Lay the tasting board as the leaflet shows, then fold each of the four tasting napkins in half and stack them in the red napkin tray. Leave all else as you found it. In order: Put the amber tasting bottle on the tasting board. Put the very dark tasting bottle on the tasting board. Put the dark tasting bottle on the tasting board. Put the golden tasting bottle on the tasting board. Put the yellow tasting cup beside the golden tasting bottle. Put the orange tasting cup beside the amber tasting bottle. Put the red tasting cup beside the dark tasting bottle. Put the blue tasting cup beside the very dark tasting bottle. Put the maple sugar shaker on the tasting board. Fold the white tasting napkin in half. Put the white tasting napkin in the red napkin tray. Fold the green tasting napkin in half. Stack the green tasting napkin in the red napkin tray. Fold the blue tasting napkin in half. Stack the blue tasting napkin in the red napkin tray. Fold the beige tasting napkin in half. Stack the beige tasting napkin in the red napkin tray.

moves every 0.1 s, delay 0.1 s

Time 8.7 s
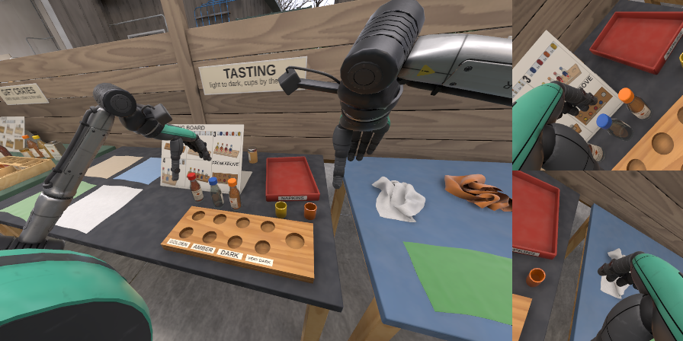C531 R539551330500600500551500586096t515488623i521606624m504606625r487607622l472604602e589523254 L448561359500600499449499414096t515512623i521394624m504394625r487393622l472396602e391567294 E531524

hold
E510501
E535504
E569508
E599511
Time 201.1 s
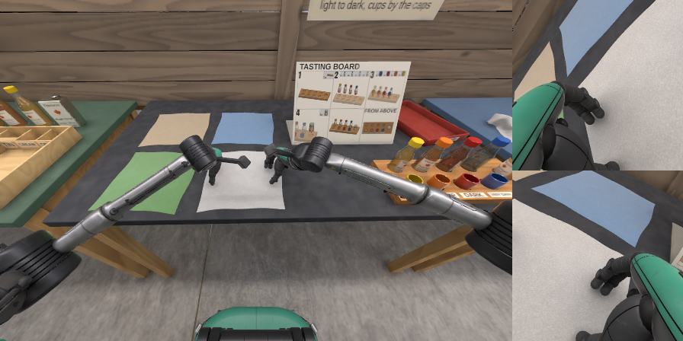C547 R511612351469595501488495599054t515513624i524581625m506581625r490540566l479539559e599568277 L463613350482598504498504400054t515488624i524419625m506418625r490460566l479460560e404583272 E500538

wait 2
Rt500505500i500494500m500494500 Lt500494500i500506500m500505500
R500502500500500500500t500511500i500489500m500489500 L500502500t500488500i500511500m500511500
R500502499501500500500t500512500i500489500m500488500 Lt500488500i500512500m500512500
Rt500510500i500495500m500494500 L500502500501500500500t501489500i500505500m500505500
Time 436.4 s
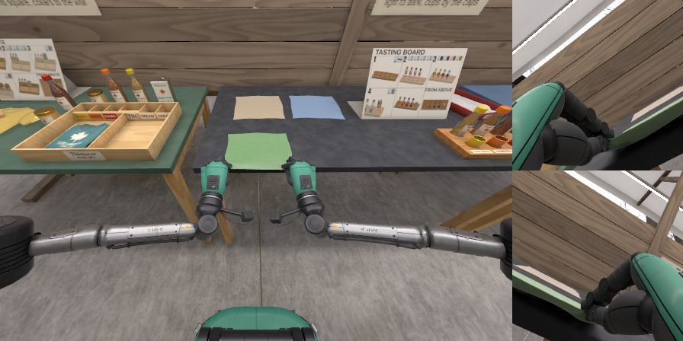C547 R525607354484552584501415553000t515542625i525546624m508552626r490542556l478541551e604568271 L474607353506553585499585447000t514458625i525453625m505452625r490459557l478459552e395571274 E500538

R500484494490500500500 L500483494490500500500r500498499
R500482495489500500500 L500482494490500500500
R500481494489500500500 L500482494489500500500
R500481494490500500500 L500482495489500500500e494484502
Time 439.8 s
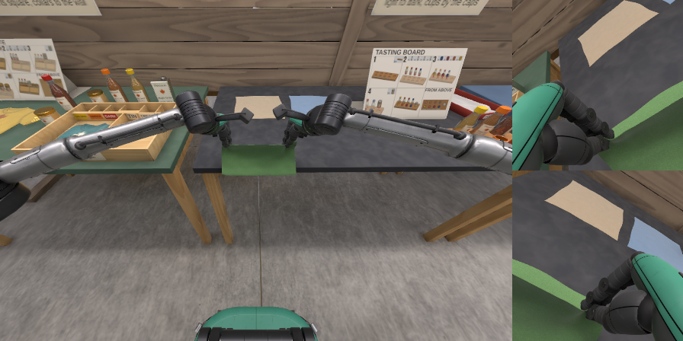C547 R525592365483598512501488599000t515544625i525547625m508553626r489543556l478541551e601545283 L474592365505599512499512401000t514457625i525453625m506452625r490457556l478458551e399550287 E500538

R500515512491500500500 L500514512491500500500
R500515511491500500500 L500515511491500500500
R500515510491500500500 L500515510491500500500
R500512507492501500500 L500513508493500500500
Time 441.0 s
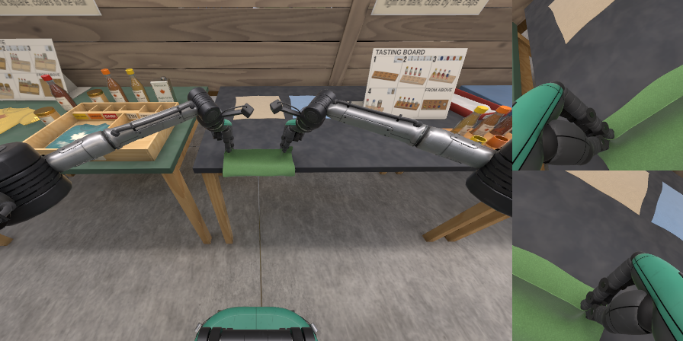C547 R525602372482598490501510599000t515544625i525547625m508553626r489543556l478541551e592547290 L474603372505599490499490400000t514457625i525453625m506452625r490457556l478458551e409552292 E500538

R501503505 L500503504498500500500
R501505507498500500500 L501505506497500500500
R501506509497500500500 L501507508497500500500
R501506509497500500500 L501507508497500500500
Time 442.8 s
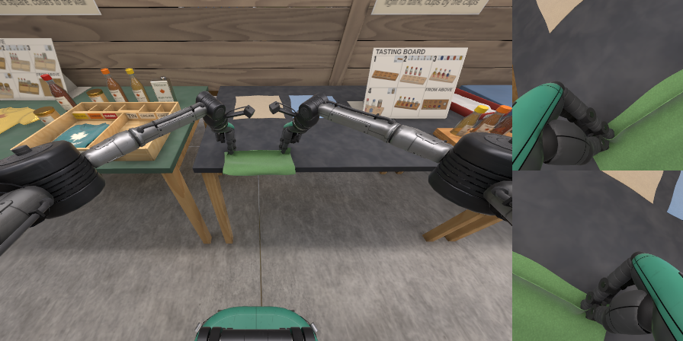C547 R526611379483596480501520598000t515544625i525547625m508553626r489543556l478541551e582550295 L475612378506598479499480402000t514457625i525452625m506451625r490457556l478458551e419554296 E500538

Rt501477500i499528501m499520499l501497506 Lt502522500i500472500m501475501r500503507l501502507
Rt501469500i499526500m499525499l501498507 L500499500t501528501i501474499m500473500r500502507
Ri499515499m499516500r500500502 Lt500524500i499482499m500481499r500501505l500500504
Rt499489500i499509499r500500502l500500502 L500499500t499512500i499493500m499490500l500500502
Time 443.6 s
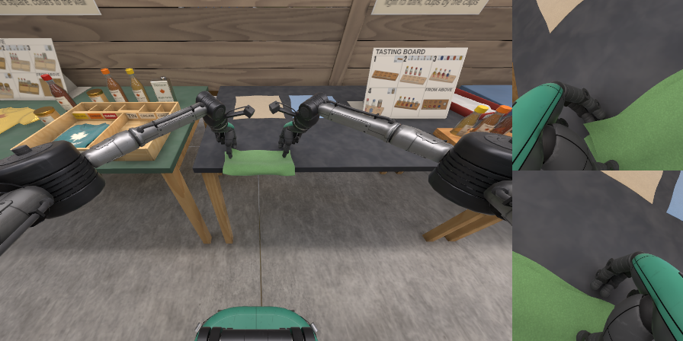C547 R526611379483596480501520598050t515514625i524580625m506578625r490540564l478539559e582550295 L475612378505598480499480402051t515486624i524421626m506420625r490460566l479461559e419554296 E500538

R500498500m501502501r500500502 L500498500e500495501
R500496501 L500496500
R500494502 L500494502
R500493502m499499500 L500493502
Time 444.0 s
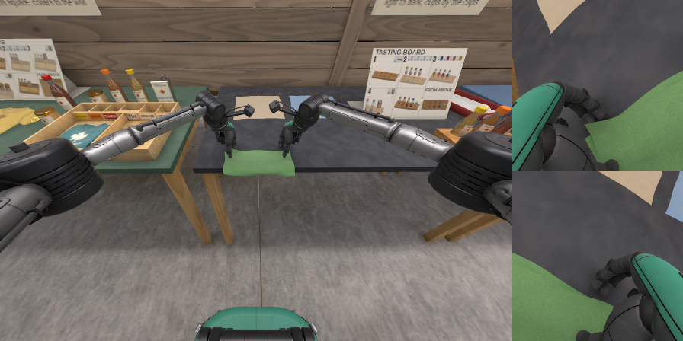C547 R526610380483596480501520598051t515514625i523579625m507581626r490540566l478539559e581549295 L475611379505598479499479402050t515486624i524421626m506420626r490460566l479461559e419553297 E500538

R500491502 L500491502
R500489501 L500489501
R500486499503500500500 L501486499503500500500
R500485497505500500500 L501485496505500500500
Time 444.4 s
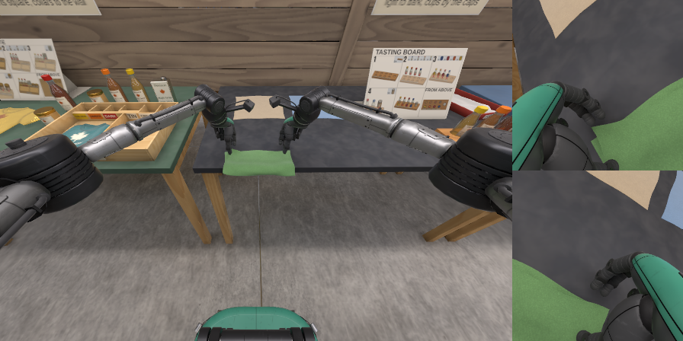C547 R526606380483597480501520598051t515514625i523579625m506580626r490540566l478539559e581548295 L475607379505598480499480402050t515486624i524421626m506420626r490460566l479461559e420552297 E500538

R500486495506500500500 L500486495506500500500
R500488495505500500500 L500488495505500500500
R500493497 L499493497503500500500
hold
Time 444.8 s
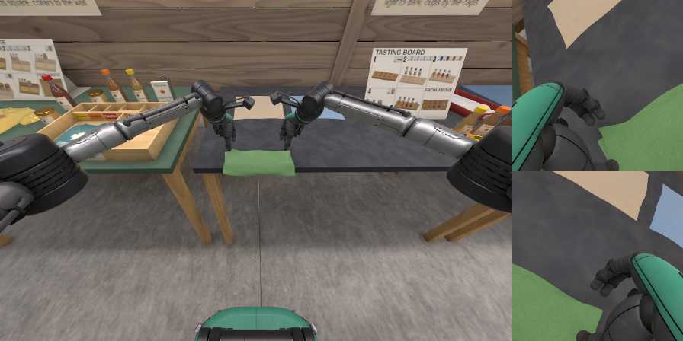C547 R526601379483598488501512599051t515514625i523579625m506580626r490540566l478539559e586547293 L475602378505599488499488401050t515486624i524421626m506420626r490460566l479461559e415551296 E500538

hold
hold
R500498494504500500500 L500498494503500500500
R500497486508500500500 L500496487507500500500
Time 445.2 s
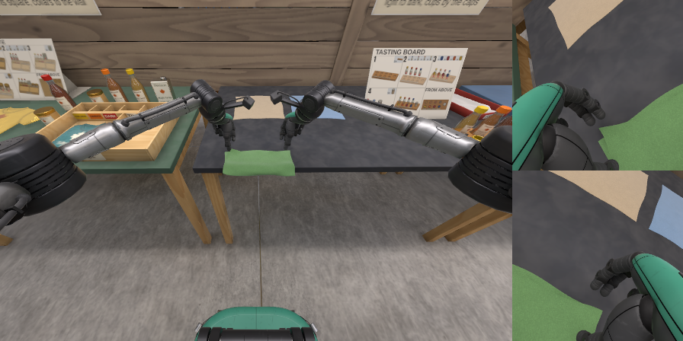C547 R526600379483598489501512599051t515514625i523579625m506580626r490540566l478539559e586546293 L475602378505599488499488401050t515486624i524421626m506420626r490460566l479461559e414551295 E500538

R500496480510500500500e524496486 L501495481511500500500
R500496477512500500500e524497485 L501495477513500500500
R499496476513500500500 L500497476513500500500
R499498477513500500500 L500497478513500500500
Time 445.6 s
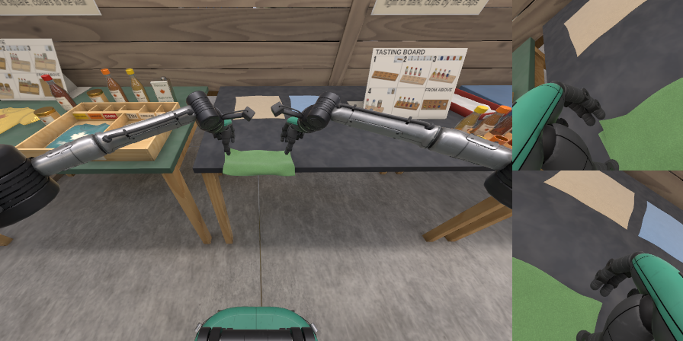C547 R526599371483598505501495600051t515514625i523579625m506580626r490540566l478539559e595545288 L475600370505600505499505400050t515486624i524421626m506420626r490460566l479461559e405552291 E500538

R500499479513500500500 L501498479513500500500e483502487
R500500480513500501500 L501500480513500501500
R500501480513499501500 L501501482512500501500
R500502481512499501500 L501503482511500502500
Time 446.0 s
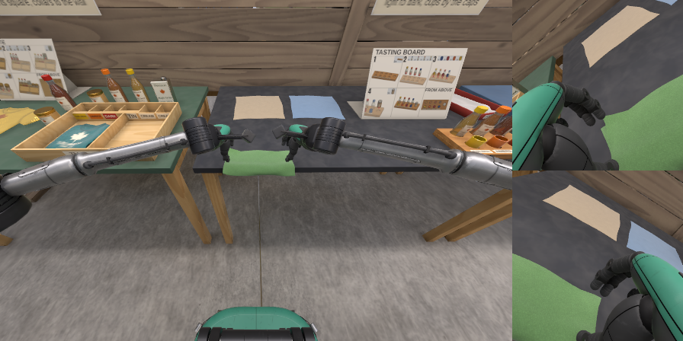C547 R525598363483595525501475597051t515514625i523579625m506580626r490540566l478539559e603548281 L475599362505597525499525403050t515486624i524421626m506420626r490460566l479461559e398553285 E500538

R500503482511500501500 L501503483511499502500
R500504483511500501500 L501503484511499502500
R500505483512499501500 L500504485511499502500
R500505484511499502500 L501505486510499502500
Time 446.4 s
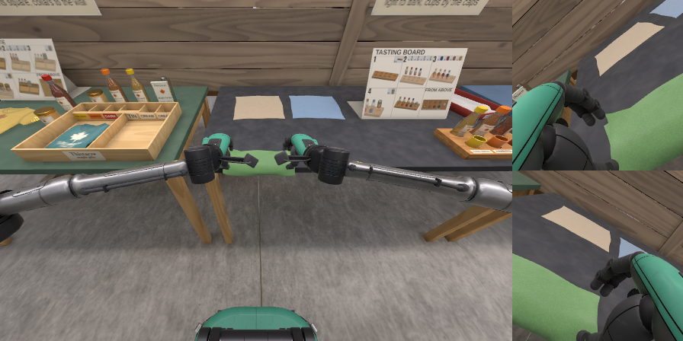C547 R525599356481589541501459591051t515514625i523579625m506580626r490540566l478539559e608553274 L475600356502591541499541409050t515486624i524421626m506420626r490460566l479461559e395557281 E500538

R500505486511499502500 L501506487510498503500
R500506487511499501500e504508491 L501505488511498503500
R500507488511499501500 L501506488511499503500
R500506490511499502500 L501507490512498503500e503509499
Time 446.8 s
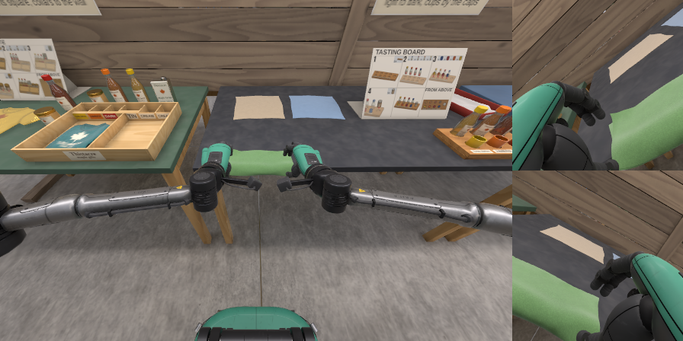C547 R525601350479581555500444583051t515514625i523579625m506580626r490540566l478539559e611557269 L475602351498584555499555416050t515486624i524421626m506420626r490460566l479461559e394562279 E500538

R500507492511499502500 L501508491512498502500
R500508495511499502500 L501508493513498502500
R500509497511499501500 L501509494514498503500
R500510498511499501500 L501510495514498503500
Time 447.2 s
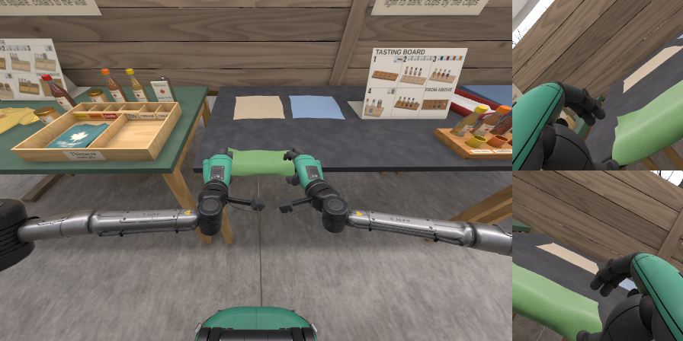C547 R525604348476571567501432573051t515514625i523579625m506580626r490540566l478539559e611561266 L475605348493572569499569428050t515486624i524421626m506420626r490460566l479461559e396566278 E500538

R500511499511499502500 L501512496515497502500
R500512499511499502500 L502514497515497502500
R500514499511498501500 L502514497515497502500e516514503
R500515499510498501500 L501514497515497502500
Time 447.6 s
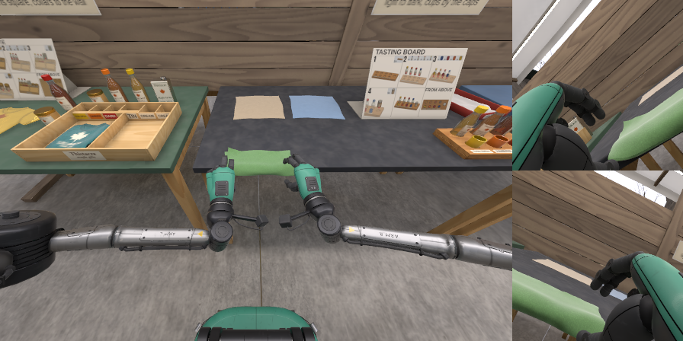C547 R525608348474558577501421561051t515514625i523579625m506580626r490540566l478539559e609567264 L476609347488555583499583445050t515486624i524421626m506420626r490460566l479461559e401573278 E500538

R500515499509499501500 L501516498514497501500
R500515499508499501500 L501517498514497501500
R500513500507498501500e492507504 L501514499512497501500
R500510500505499501500 L501510499509497501500
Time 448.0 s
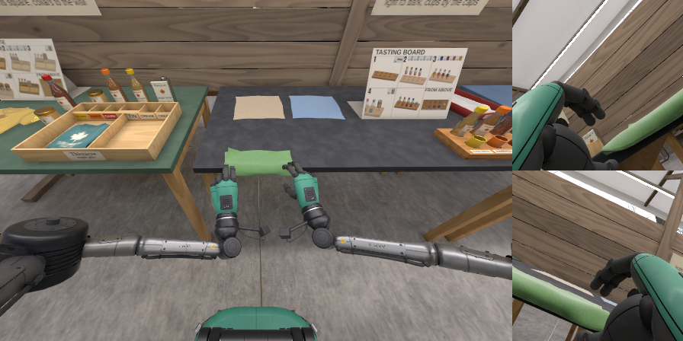C547 R525614348471548583501413550051t515514625i523579625m506580626r490540566l478539559e606572264 L476615346484536592500593463050t515486624i524421626m506420626r490460566l479461559e409580278 E500538

R500505500 L501505500
L500502499501500500500
hold
hold
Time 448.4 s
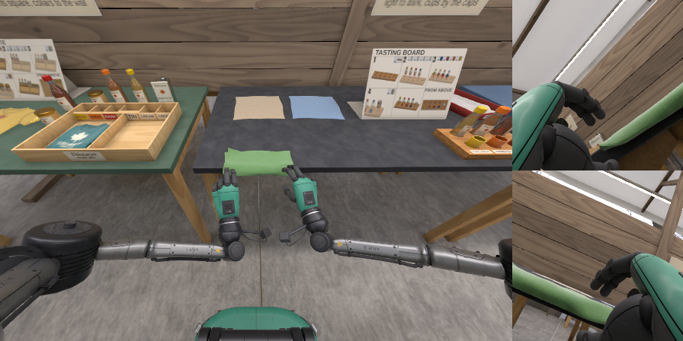C547 R525617348470545584501412547051t515514625i523579625m506580626r490540566l478539559e604574265 L476617346482530594500595469050t515486624i524421626m506420626r490460566l479461559e413583278 E500538

R500499505 L500500505
R500499511 L500500511
R500499515 L500499516
R500500517 L500499518
